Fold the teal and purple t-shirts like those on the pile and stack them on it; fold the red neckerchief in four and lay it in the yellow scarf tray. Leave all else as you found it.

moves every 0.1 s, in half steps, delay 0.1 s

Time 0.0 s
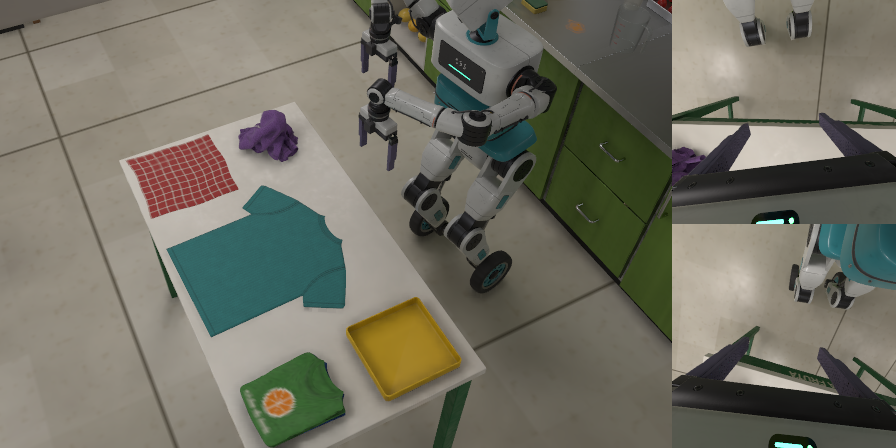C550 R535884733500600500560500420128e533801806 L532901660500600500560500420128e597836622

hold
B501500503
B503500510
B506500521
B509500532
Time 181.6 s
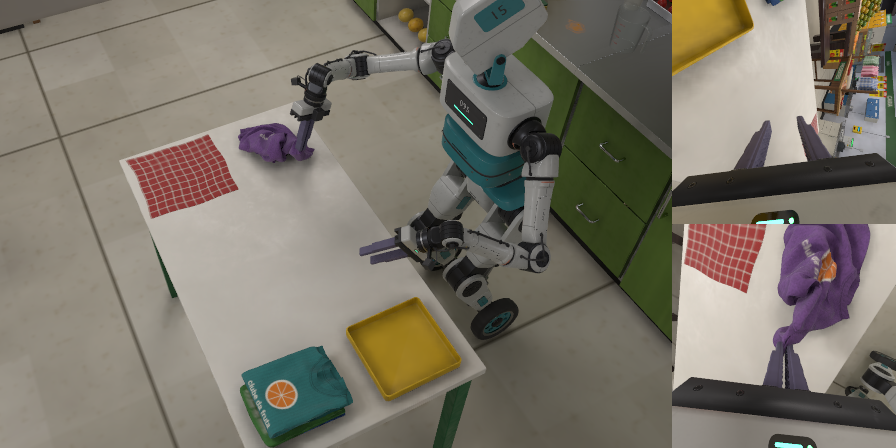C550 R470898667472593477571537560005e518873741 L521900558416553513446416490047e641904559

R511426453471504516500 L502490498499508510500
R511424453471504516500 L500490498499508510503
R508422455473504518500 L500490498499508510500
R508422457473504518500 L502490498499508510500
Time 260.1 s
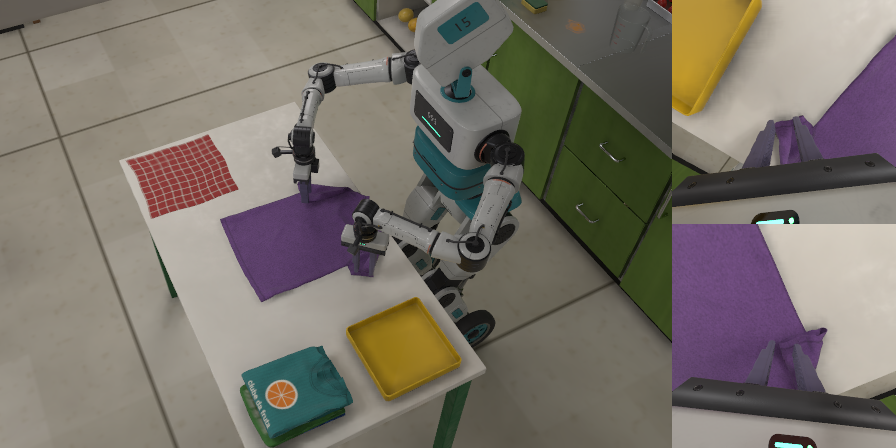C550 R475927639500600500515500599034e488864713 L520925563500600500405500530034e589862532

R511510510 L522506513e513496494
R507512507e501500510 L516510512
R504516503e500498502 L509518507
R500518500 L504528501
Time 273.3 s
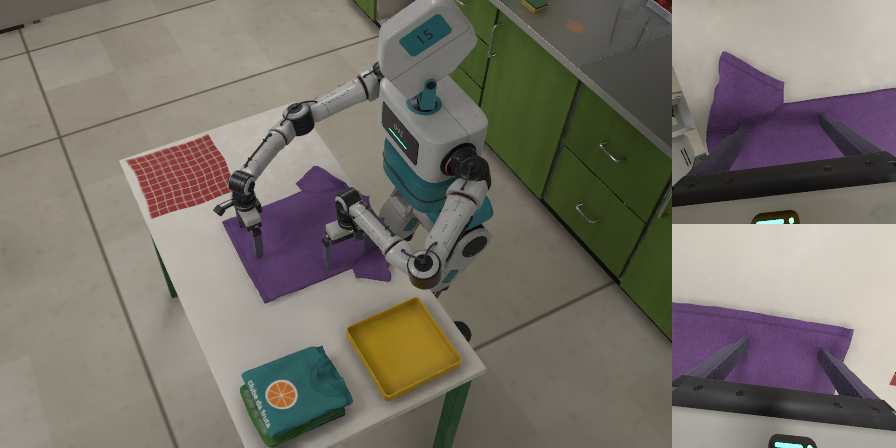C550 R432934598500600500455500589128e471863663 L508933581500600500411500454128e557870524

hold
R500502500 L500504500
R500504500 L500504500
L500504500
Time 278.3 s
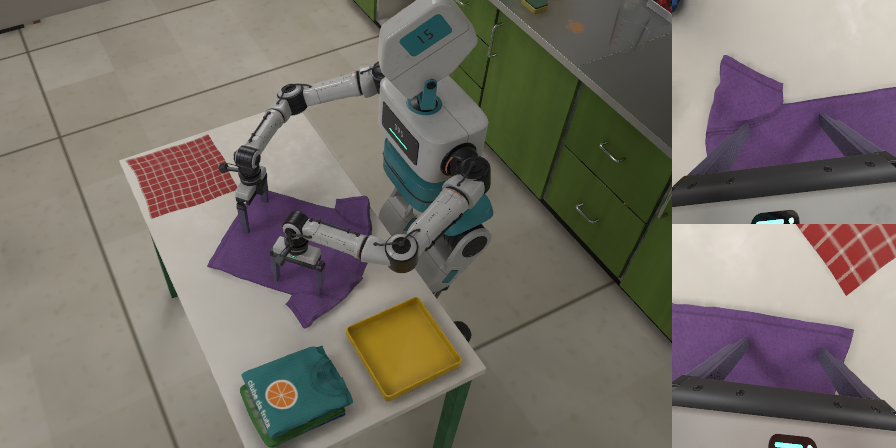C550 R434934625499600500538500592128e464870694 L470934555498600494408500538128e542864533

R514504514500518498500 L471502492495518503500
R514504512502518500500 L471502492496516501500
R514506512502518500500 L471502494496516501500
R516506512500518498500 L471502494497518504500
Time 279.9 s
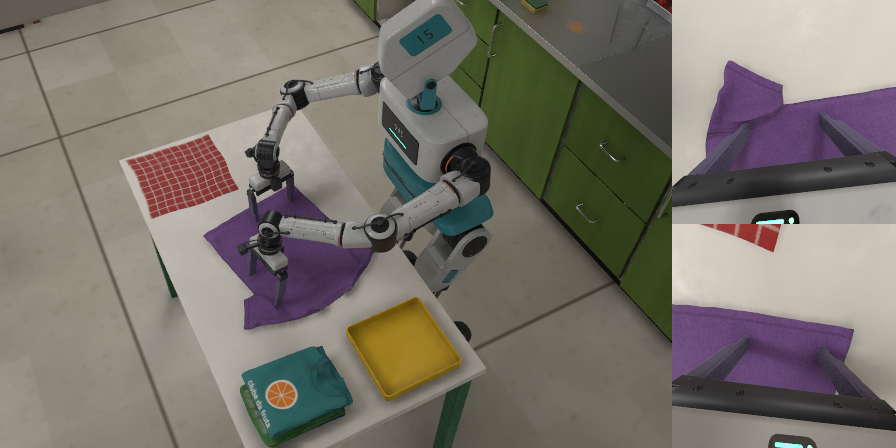C550 R448934632499600500579500561128e466874704 L445933553485598489439500579128e529862549

R520506499500516498500 L473500504497516504500
R520504499500516500500 L475500505497516506500
R518504501500514500500 L479500503497514506500
R514506500500510500500 L486502502497510504500
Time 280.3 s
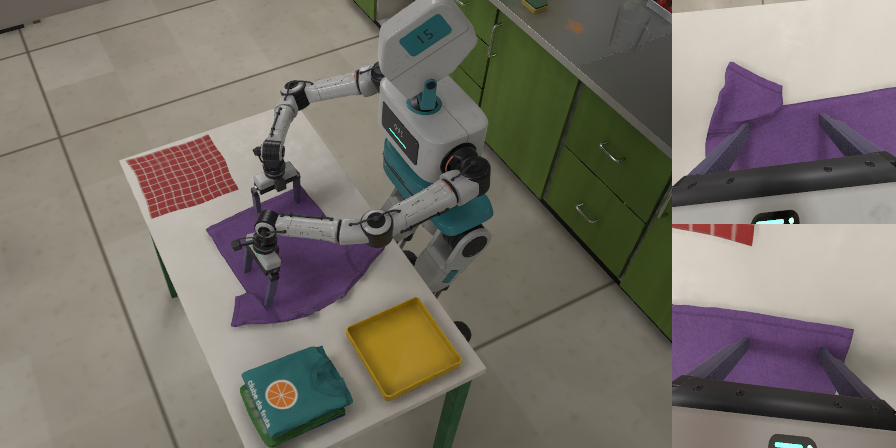C550 R452934632500600500586500551128e466875705 L440933554481598489449500586128e527862552

R510504499500508498500 L488502502498506502500
R508504499 L492502501500504502500
R504504499500502500500
hold
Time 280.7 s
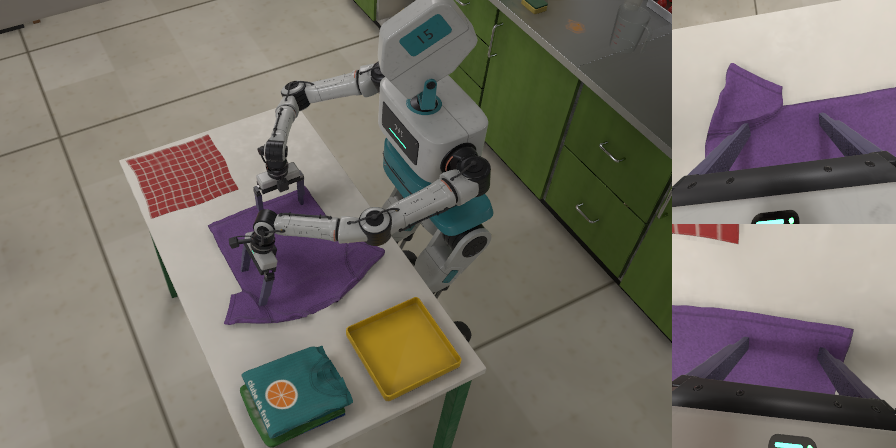C550 R454934631500600500589500545128e467876705 L437933554478597489454500589128e526862554

hold
R502502500502500500497 L502488500500498498497
R502498500 L504474503501494496490
R502492500 L505464505503490494500
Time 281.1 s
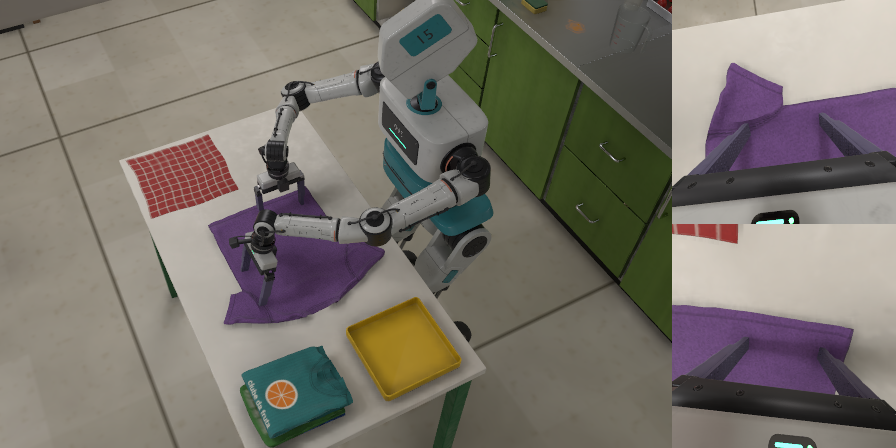C550 R455934631500600500589500545128e467876705 L437932554479597489454500589128e526862554

R500486500500500500495 L511462506503486494483
R500482500 L521462507503480494500
R500480500500500498493 L533468511505474495490
R500478500 L548470517507468495500
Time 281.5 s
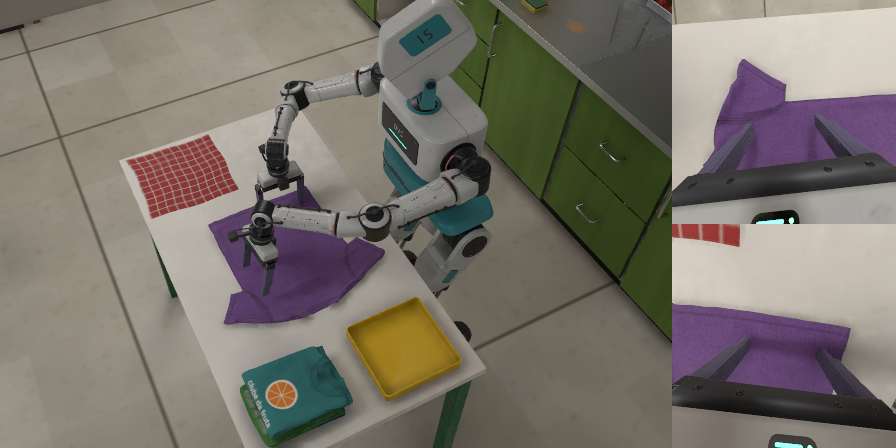C550 R455931631499600501589500545123e466875704 L440924556484598489444500583111e526858554

R502480500500498500487 L563472523507466495490
R505480505 L573476524505466495500e533494450
R509478511500500500487 L579482527505466493490e535494454
R512480514e496480516 L581488528507466493500
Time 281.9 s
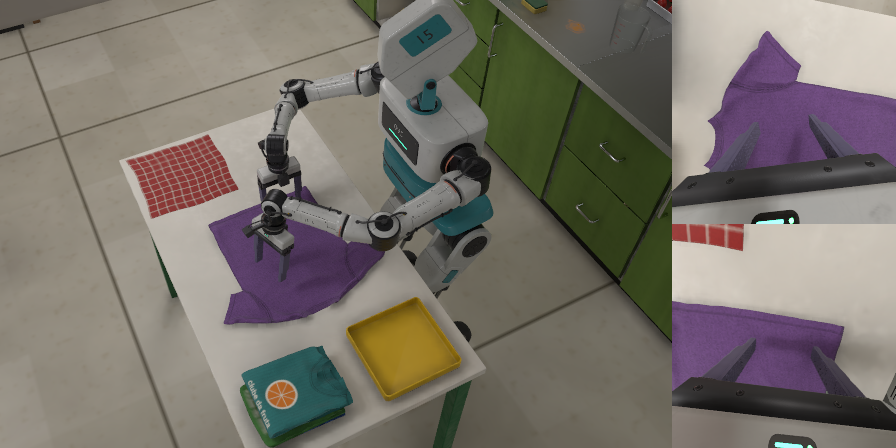C550 R456927632500600501589500546103e466873704 L453918560489599489425499567091e532856544

R516484514500500500488e495474520 L579492527507466493493
R518490517e499486520 L577498525507464493500
R518494517500500500491e501494518 L573502524507464495493
R518498517 L572504522506466497500
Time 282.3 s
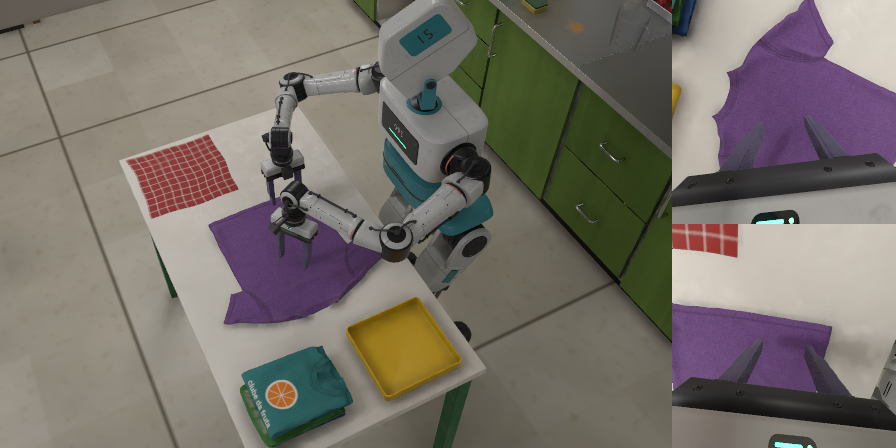C550 R459923635500600500589500546078e465869708 L470916566495600492411499545074e539857535

R520500517500500498491 L570502520506466497492
R520502517 L572504520505464497500
R520502519500500500490 L572504522504464499493
R520502519 L572504522504466499500
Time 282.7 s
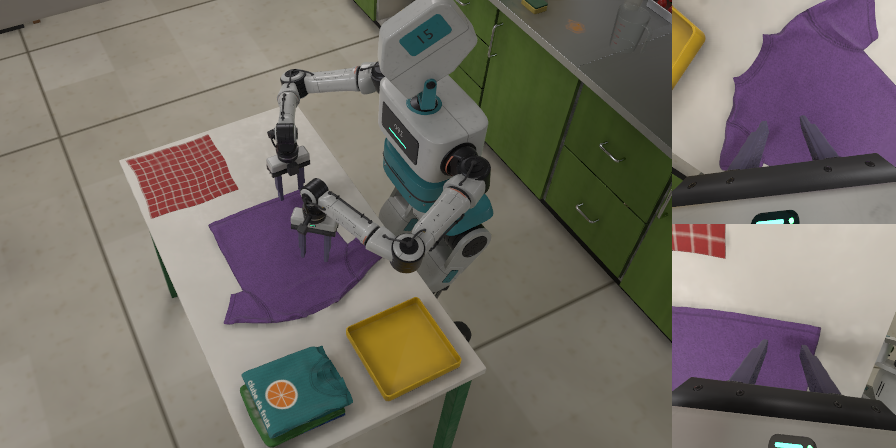C550 R463923639500600500589500546060e466869712 L486916570498600494402499519059e546860529

R518504517500500500491 L572504520506466497493
R518504515 L574504522506464497500
R516506514502500498496 L573506524505464497494
R514508514 L573508526504466499500e531506484
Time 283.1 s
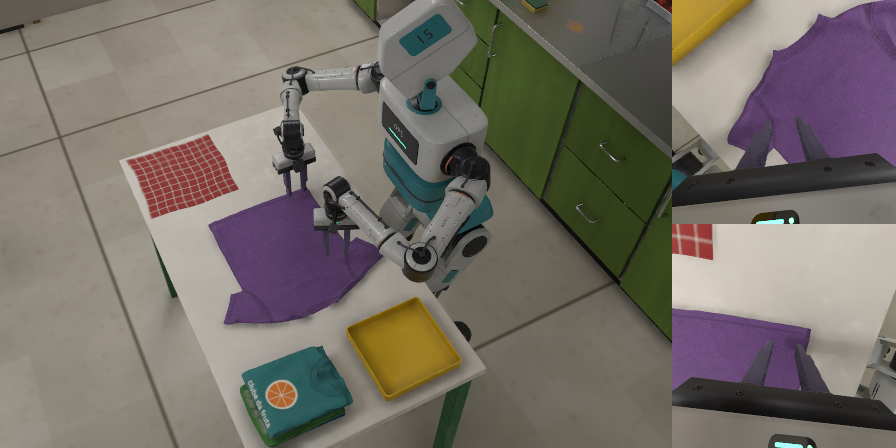C550 R467923642500600500589500546041e467870716 L502917575499600498400499492045e555863524

R512512512 L571512526504468499496
R511514510 L567522526502472498500
R509516507500500500496 L561534525502476498500
R507516505 L552540521500480498500
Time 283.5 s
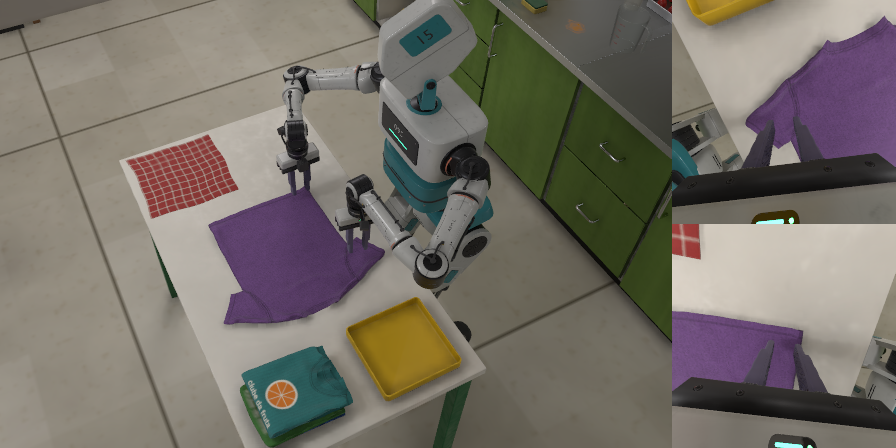C550 R470926645500600501589499546037e468871719 L517920580499600499405499468035e561865520

R505516505 L542538518500484498497
R503512505 L532530515500488498500
R502508502 L523522509500492498500
L513512506
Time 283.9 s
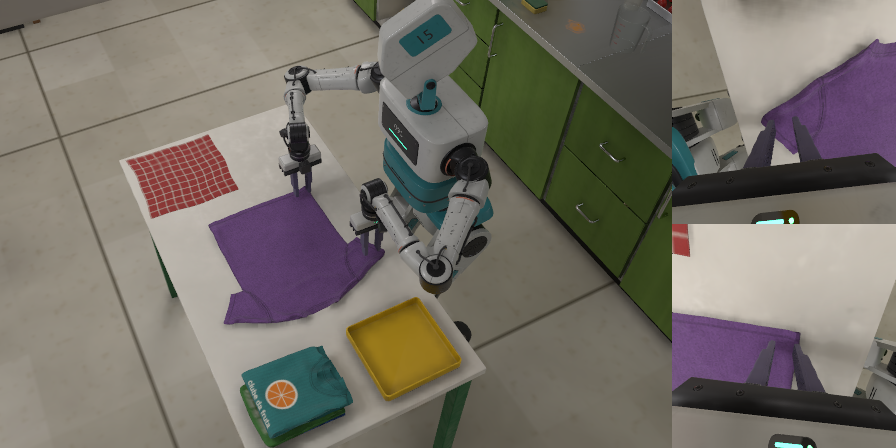C550 R471929646500600501589499546033e469872720 L527928584500600499410500456032e565870520

R500502500
L500500500
hold
R500502500 L500502500
R501516504498502500500 L500518502
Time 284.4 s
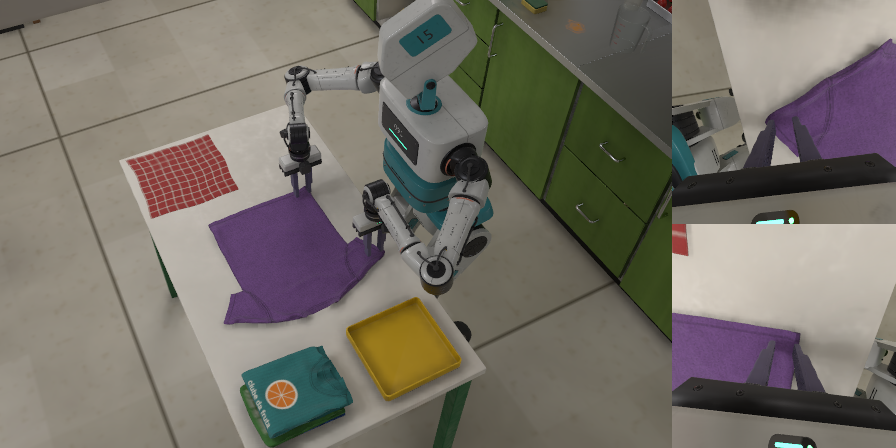C550 R471930646500600501589499546033e469873720 L529929585501600500411500455032e565871520

R503530508 L499532504502498502500
R503522506 L501524504
R500506500498500502497 L502508502500500500500
hold
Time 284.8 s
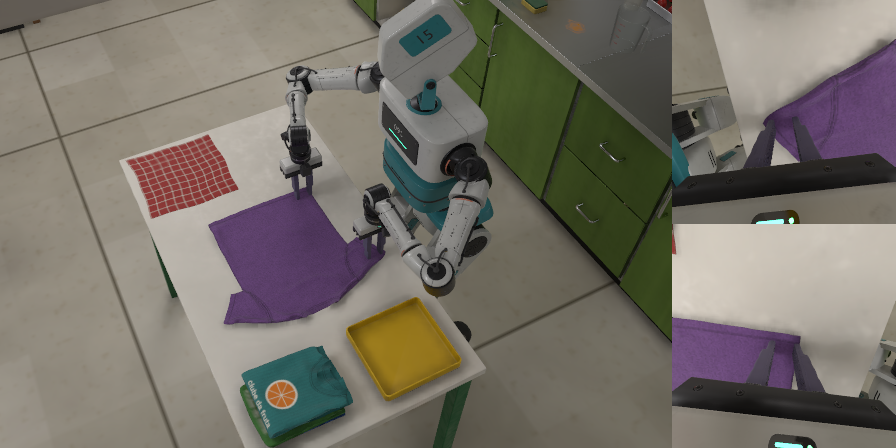C550 R472934647500600500589500545033e470874722 L529934585500600500411500454032e566874520

R500502500500500500500 L500500500
R500500500502500500496
R500500500500500500509
hold
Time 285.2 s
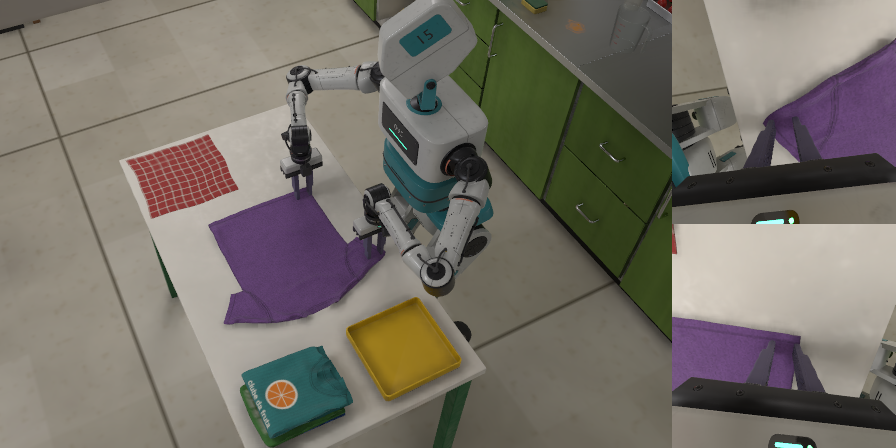C550 R472934647500600500589500545033e470874722 L529934585500600500411500455032e566874521

hold
hold
hold
hold
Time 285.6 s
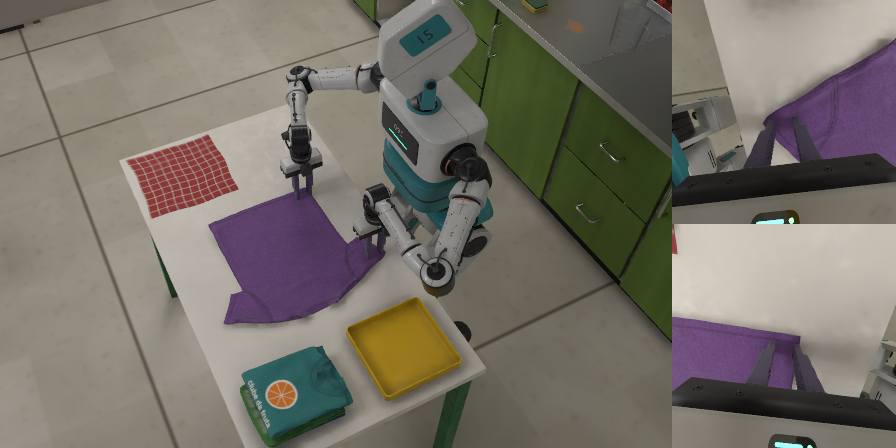C550 R472934647500600499589501545032e470874723 L529934585500600500411500455032e566874521

hold
R500502500 L500502500
R500504500502498500500
R500506502 L500504500
hold
L500504500
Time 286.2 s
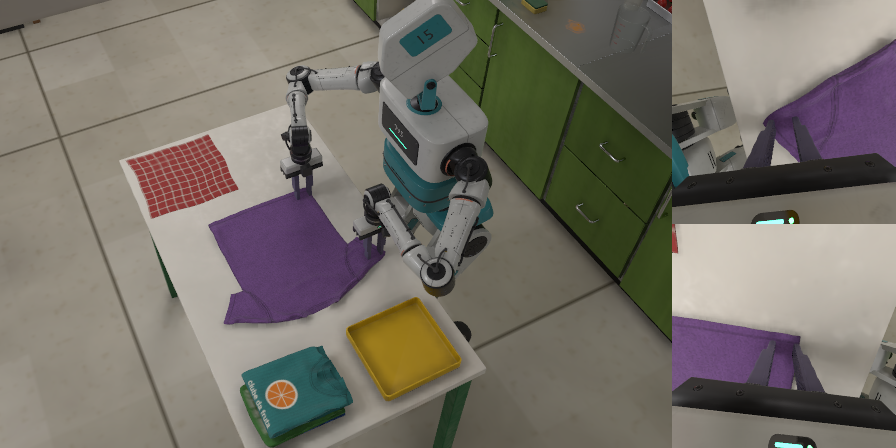C550 R472934647499600500589501546032e470874722 L529934585500600500411500455032e566874521

R500506500
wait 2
R500506500500500498495 L498504500500500500495
R498506500 L498506498
R496506499500500500490 L496504497500500500490
R494504499 L494504497
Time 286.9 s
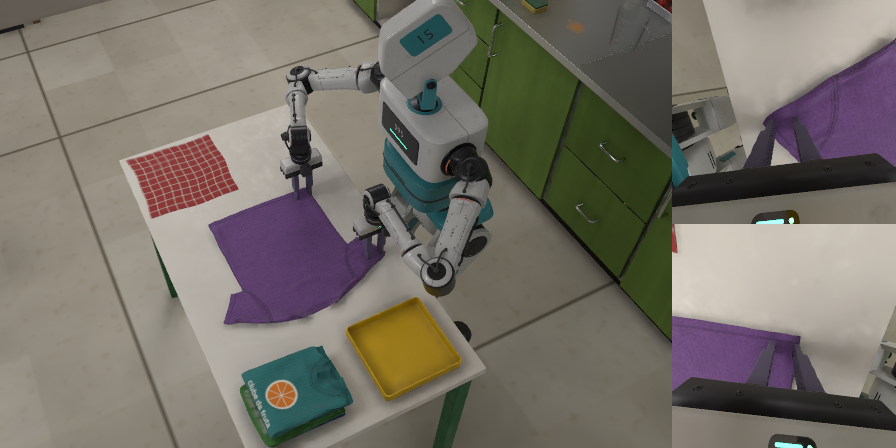C550 R472934647500600500589500546032e470874722 L529934585500600500411500455026e566874521

R494506497502500500490 L494504497500500500495
R496506497502500498495 L494504497
R494504497500500498490 L494506497500500500495
L494504497
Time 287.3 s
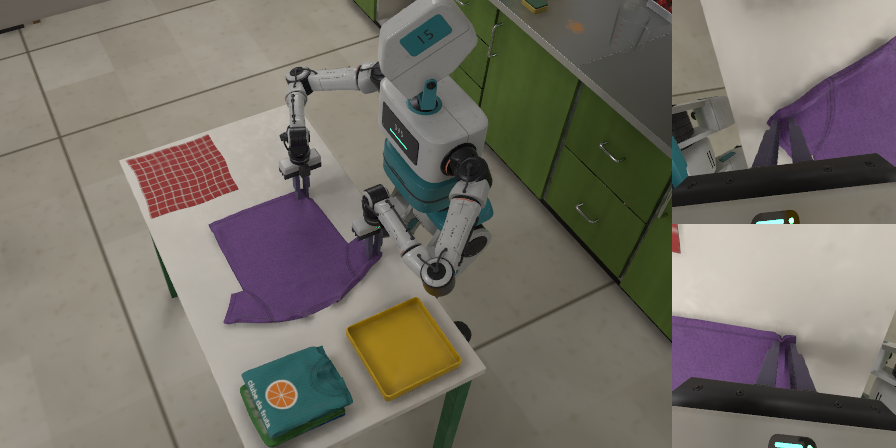C550 R471934647500600501589500546012e470874721 L528934585500600500411500455012e566874521

R494506497500500500494 L493504495500500500494
R490506497500500500494 L491504495500500500494
R492504497 L493506495498500500495
hold
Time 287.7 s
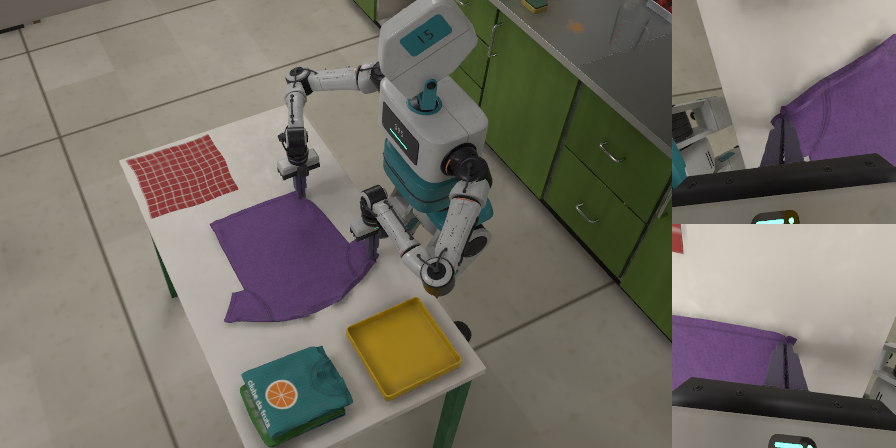C550 R469934646500600500589499546004e470874721 L526934584500600500411500455002e566873521

L496504497
hold
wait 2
R498502500500502500500 L496496497
R496498499 L494488497502500500500
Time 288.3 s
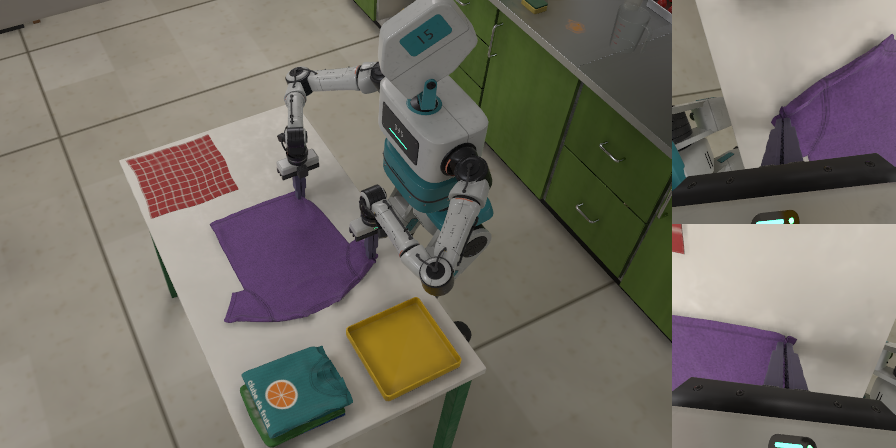C550 R469934646500600500589499546004e470874721 L526934584500600500411500455002e565873521

R494494497501502496500 L490476497
R494488497503500494500 L487464494502500498500
R494482497505500493500 L481456489501500496500
R493480495505500493500 L476452486501500496500
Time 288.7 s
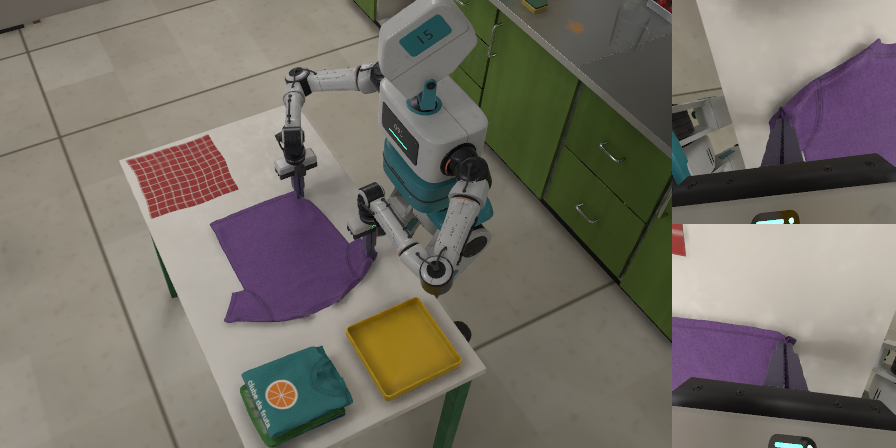C550 R468932646503600501589497545004e469874719 L524929583501600501411501455002e565871520

R489480494503500490500 L470452484503500496500
R487480494505500491500 L464454481503500496500
R487482492505500491500 L461458478503500496500e482456501
R487484492505500491500e491480481 L457462478501500496500e480452501
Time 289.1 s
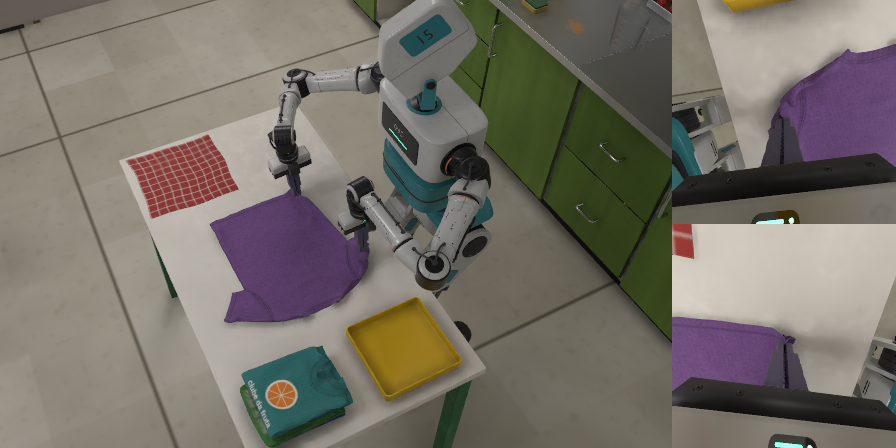C550 R466928645510599505589489545004e467872715 L518918580504600503411505455002e561866520

R483486492505500493500e489474480 L451466475503500496500e479468507
R483488492505500493500e491480479 L449472473503500496500e479480509
R483490492503500490500e493484477 L447478472503500496500e477470507
R481492491503500490500e493482477 L445484472501500496500e475468509
